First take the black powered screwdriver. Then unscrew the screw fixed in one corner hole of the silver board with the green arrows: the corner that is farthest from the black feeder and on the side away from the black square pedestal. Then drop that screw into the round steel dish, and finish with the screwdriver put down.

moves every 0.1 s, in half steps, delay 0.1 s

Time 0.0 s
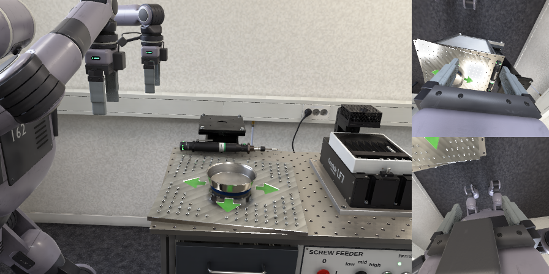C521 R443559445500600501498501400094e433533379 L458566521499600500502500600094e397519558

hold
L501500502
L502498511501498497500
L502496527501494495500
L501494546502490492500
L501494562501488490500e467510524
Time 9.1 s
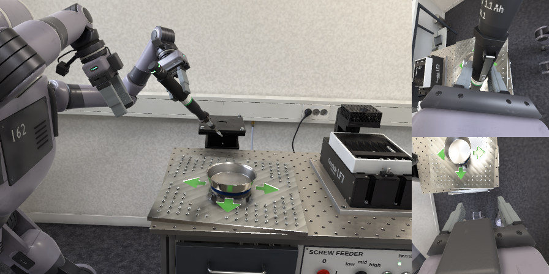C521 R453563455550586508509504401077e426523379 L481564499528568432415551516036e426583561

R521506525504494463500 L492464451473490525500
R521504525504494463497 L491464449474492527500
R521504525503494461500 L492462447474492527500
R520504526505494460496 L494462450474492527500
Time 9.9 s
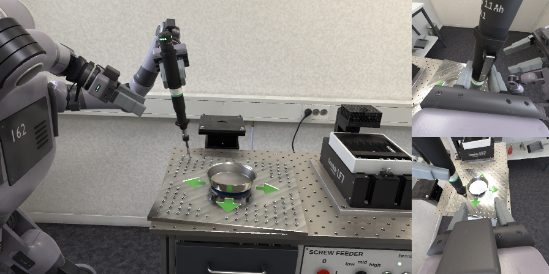C521 R461564466584551518520502402062e424521385 L478551479515548414402516493036e434582552

R512500521504494470500 L496470461478494522500
R508500514503496477500 L497476471483496515500
R504500507 L497486488
R502500503 L498494497497498502500
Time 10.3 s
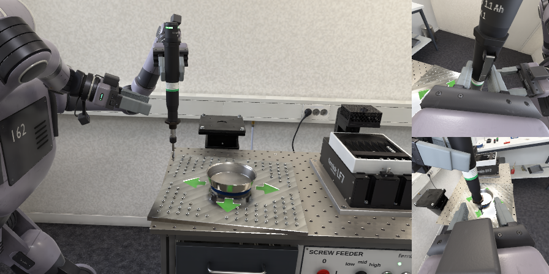C521 R463565469592533522523500403062e424521390 L478546471512538408401500487036e436583548

R500500500500500500500
L500498500500500500500
hold
hold
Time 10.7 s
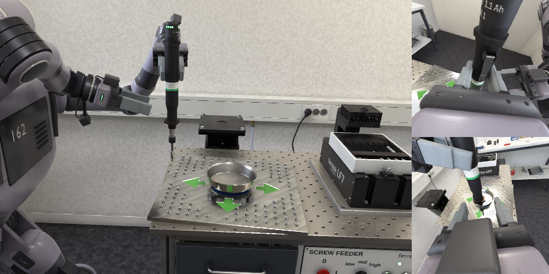C521 R463565470592533522524500403062e424521391 L478546471512538408401500487036e436583547

R510504506500500500496
R524512514500500500491
R535520521499500503500
R542522524499500503489
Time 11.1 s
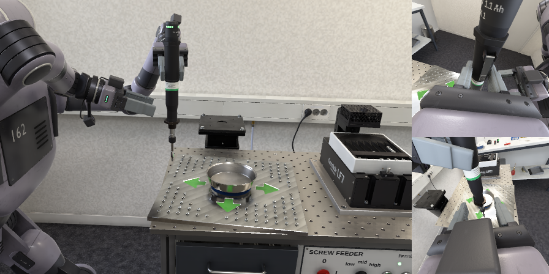C521 R467567471592533522523500403062e425522392 L478546471512538408401500487036e436583547

R544520521
R542518517
R539516512
R536514509
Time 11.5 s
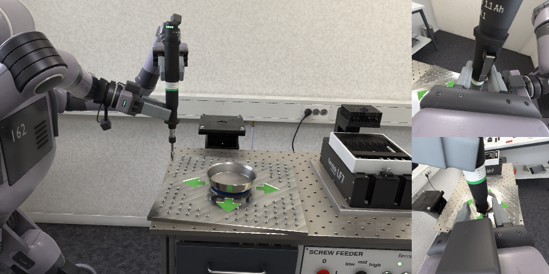C521 R477571476591534522523500403051e429527396 L478546471512538408401500487036e436583547

R522508506
R507502500
hold
R499500498500500500480
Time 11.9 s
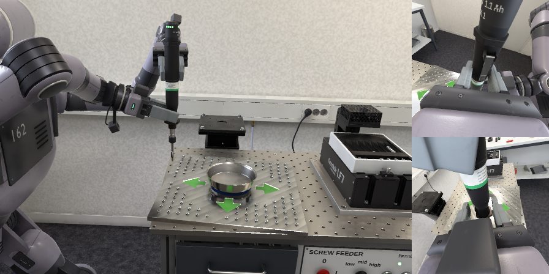C521 R480572477591534522523500403051e430529396 L478546471512538408401500487036e436583547

hold
hold
R498498504
R498498501501500502500 L498496501497500499500
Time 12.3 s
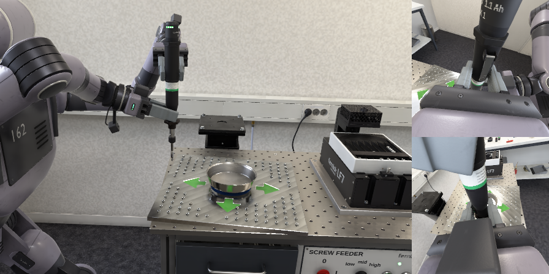C521 R480572476592534522523500403033e430529396 L478546471512538408401500487036e436583547

R498496501506500503500
R500492500513500502500
R500490500515500503500
R500488500515500503500
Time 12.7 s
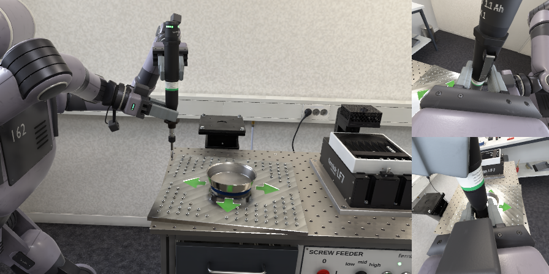C521 R480572476591534524523505403033e430529395 L478545471512538408401500487036e436583547

R500486500515500503500
R500486500513500502500
R500488500510500501500
hold
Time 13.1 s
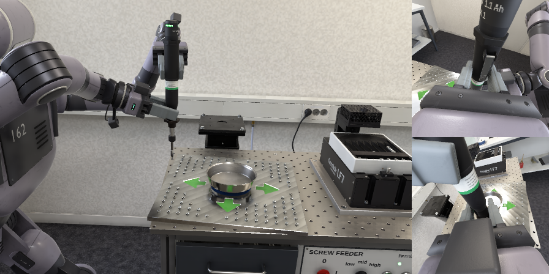C521 R480570476590535527523514404035e431530392 L478545471512538408401500487036e436582547

hold
hold
R500494500502500499515
hold
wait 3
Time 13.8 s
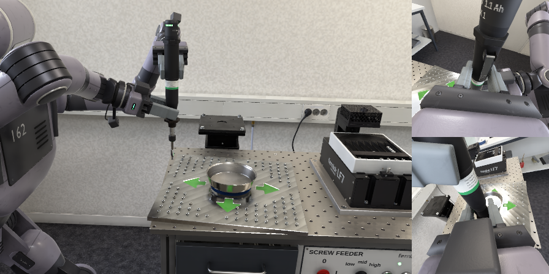C521 R480570476590534527524515404035e431530392 L478545471512538408401500487036e436582547

R497502499
R497496499497500499500
R499480498489500497500
R499466498482500497500
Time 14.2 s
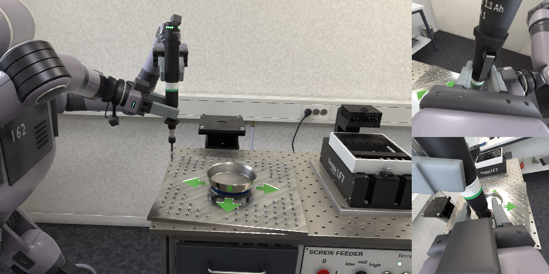C521 R480567476590534526523512404050e430528392 L478546471512537408401500487036e436583547

R499462498479500496500
R499470498482500497500
L500496500
R500496500
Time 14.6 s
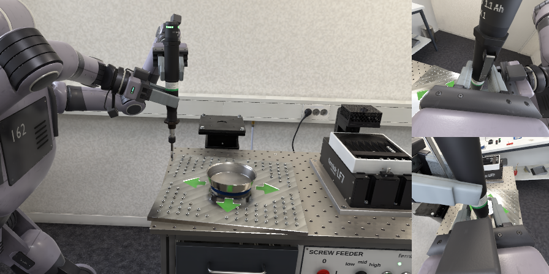C521 R480561476591534522524500403050e427525393 L478546471512537408401500487036e436583547

hold
R500500500500500500460
R497500499500500500460
R499500498500500500460
hold
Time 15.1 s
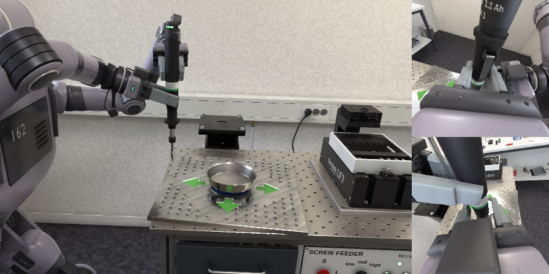C521 R480561476591535522524500403050e427525393 L478546471512537408401500487036e436583547

hold
R498500501500500500467
hold
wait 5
L499498498500500500522
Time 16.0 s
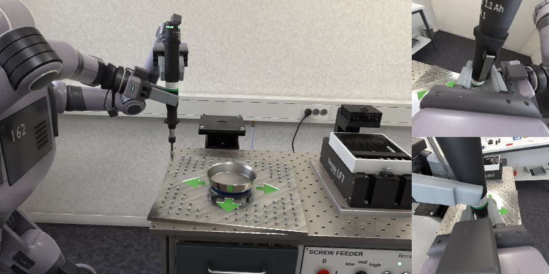C521 R480561476591535522524500403033e427525393 L478546471512538408401500487036e436583547

hold
hold
hold
hold
hold
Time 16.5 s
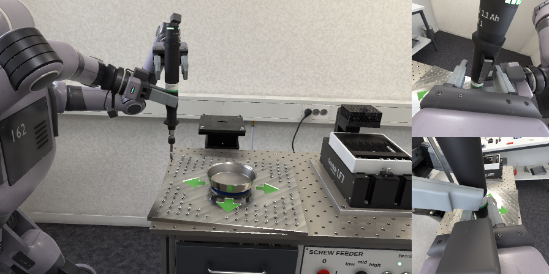C521 R480562476591535522524500403033e427525393 L478545471512537408401500487058e436583547

L500498500497502499500
L499488498490506499500
L498474497482510501500
L498464497475514501500
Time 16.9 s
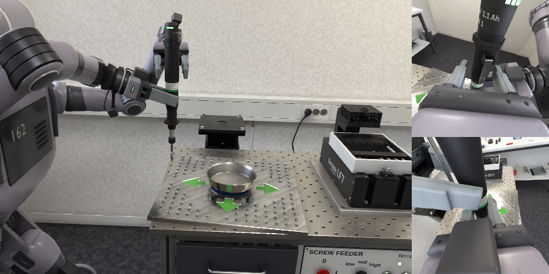C521 R480562476591535522524500403033e427525393 L478543471508531405400499491058e437584546

L498458497470518501500
R500496500 L497456495469520499500
L496456493469518499500
L496456493470518501500
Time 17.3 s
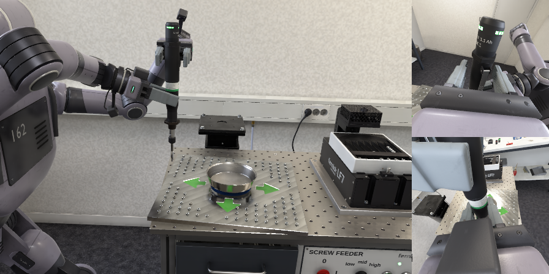C521 R480562476591535522524500403033e427525393 L477535470497513401400499503058e439585542

L495458491470520501500
L493460483470522501500
L489466474474520503500
L487472466479520503500
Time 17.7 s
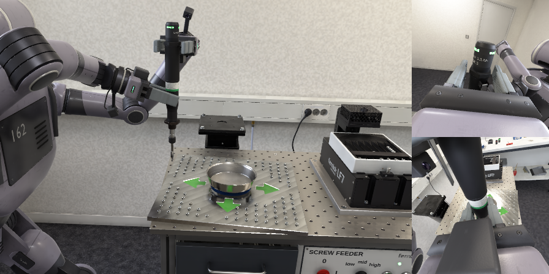C521 R480562476591535522524500403033e427525393 L476526467482492402402500518058e441587534

L488482472487516501500
L494492485494508501500
hold
hold
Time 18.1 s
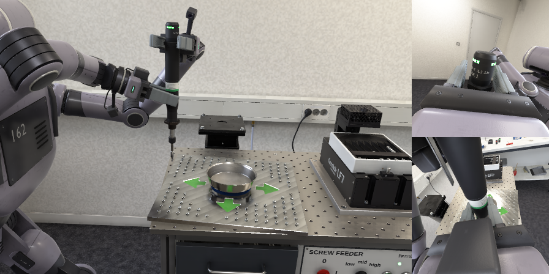C521 R480562476591535522524500403033e427525393 L474523463473483405404500527058e443587527

L498500501500500500460
L498500501500500500460
L500500500500500500460
hold
L499500498502500499460
L497500499502500499490
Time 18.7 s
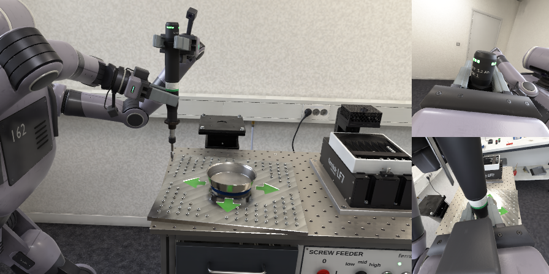C521 R480562476591535522523500403033e427525394 L474523463474483405404500527042e443587527

L497498499500500500490
L498500501500500500490
L498500501
hold
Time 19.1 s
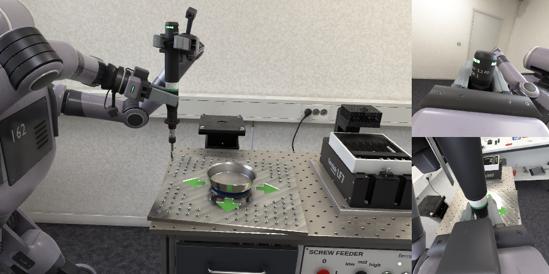C521 R480562476591535522523500403033e427525394 L474523463475483405403500526041e443588527

hold
hold
hold
R499496498502498499527
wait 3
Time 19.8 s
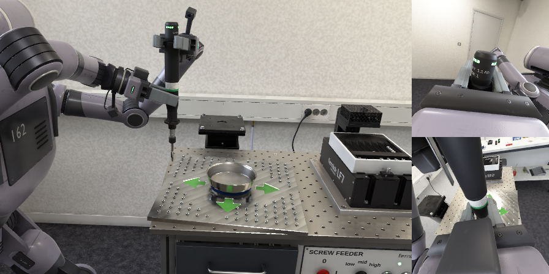C521 R480561476592534522523500403059e427524393 L474524463474484405403500526040e443588527

R498504501
hold
R490500499
R472492495
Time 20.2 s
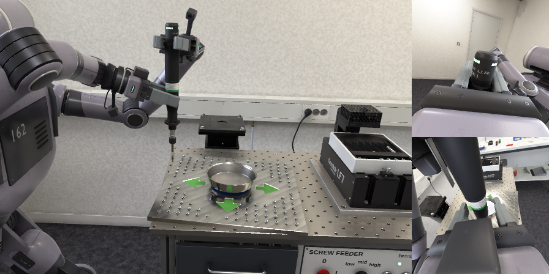C521 R480561476591534523524501403060e427524393 L474524463474483405404500526040e443588527

R452482489
R434474483
R424480477499504503500 L497498495
R425500470500508507500e474472494 L496502489
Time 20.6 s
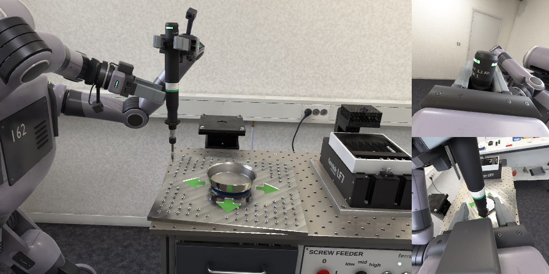C521 R469557473591534523524501403060e424521391 L474523463474483405404500526040e443588527

R440532461498514513500 L495508480500498500500
R463564452498522517500 L494512469500496500500
R478584450499526522500 L492516458500496500500
R483590450500526523500 L490522448500494500500
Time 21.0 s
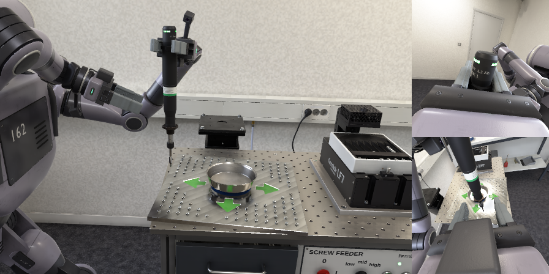C521 R459566465589543512512502401060e421518390 L473526458476483405403500525040e443590526

R481590451498526524500 L487528438500494500500
R481588451498526524500 L485530430502494499500
R481578455498524520500 L484532433502494499500
R484560465499518514500 L487532443501494502500
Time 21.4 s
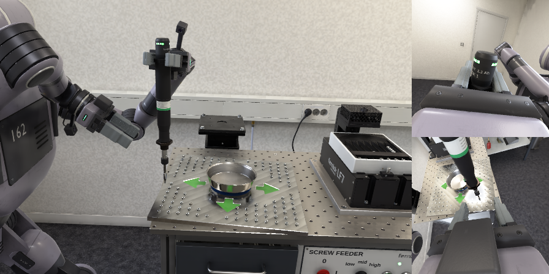C521 R455584454581558495493501400060e426523392 L471532444480482404402501521040e442596521

R491538480499512510500 L490532455501494502500
R497518490 L493528467
L494524478
L496516486
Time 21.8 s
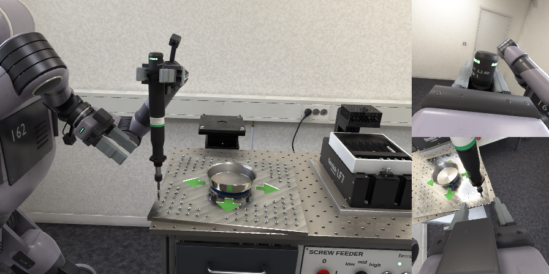C521 R453591450577562489486500401060e429526393 L469539436483482403402500517040e440602518

L497508490
hold
hold
L498498501
hold
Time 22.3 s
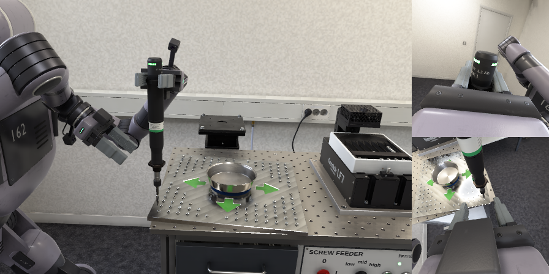C521 R453591450577562489486500401060e429526393 L468540434483482403402500517040e439604517

L500500500
L500502500502498499500
L502508499
L502512499
L503514498
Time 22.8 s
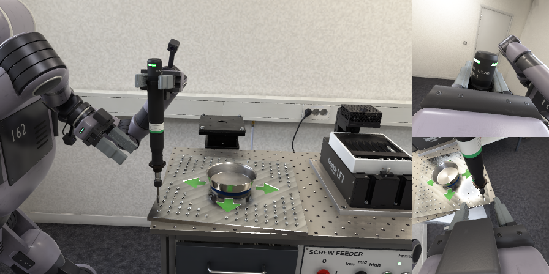C521 R453591450577562489486500401060e429526393 L469542434484483403401500517040e438605518

L502510499
hold
L499500498
hold
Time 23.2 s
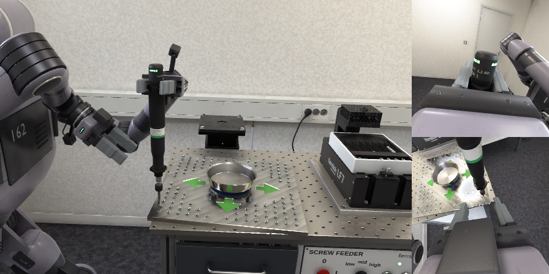C521 R453591450577562489486500401060e429526393 L469544434484483403401500517040e438606517

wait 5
L498494501
hold
L498496501502498499500
hold
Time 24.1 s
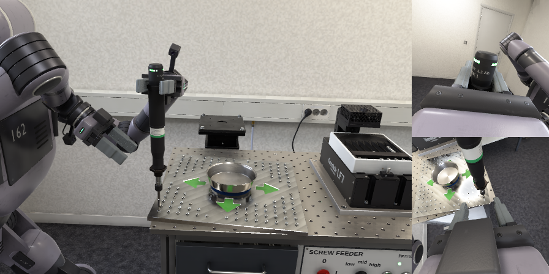C521 R453591450577562489486500401060e429526393 L469544434484483403401500517040e438605517

hold
L499498498
hold
L499498498
L499500498
hold
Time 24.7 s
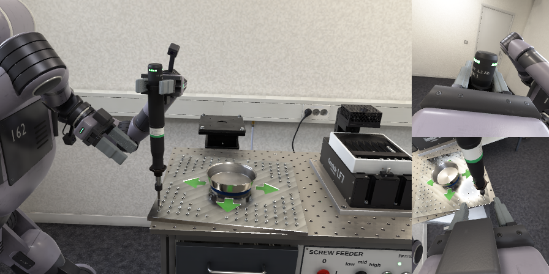C521 R453591450577562489486500401060e429526393 L469544434484483403401500516040e438605518

hold
hold
Le501496506
L499500498
hold
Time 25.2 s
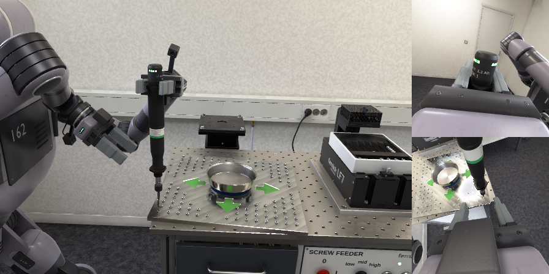C521 R453591450577562489486500401060e429526393 L469544434485483403401500516040e438606518

hold
hold
hold
L498498501
hold
L498500501
hold
hold
L500500500
hold
L500502500
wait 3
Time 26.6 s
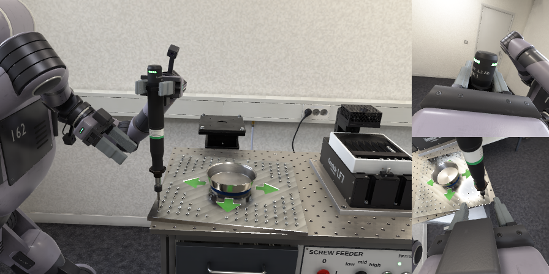C521 R453591450577562489486500401060e429526393 L469545434484483403401500516040e438606518

hold
L502504499
L502506499
hold
hold
L502504499
L502502499
L502500499
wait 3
L500502500
hold
L501504502
L503504501
hold
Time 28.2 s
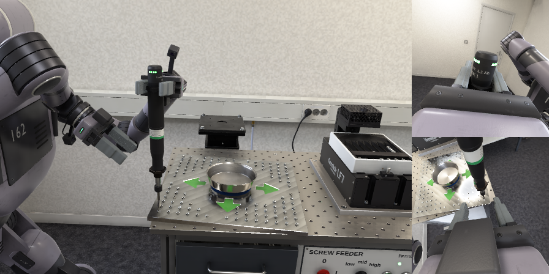C521 R453591450577562489486500401060e429526393 L469545434484483403401500516040e438606518

L502506499
hold
hold
hold
L502504499
L502502499
L502500499
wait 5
L500498500
hold
hold
hold
hold
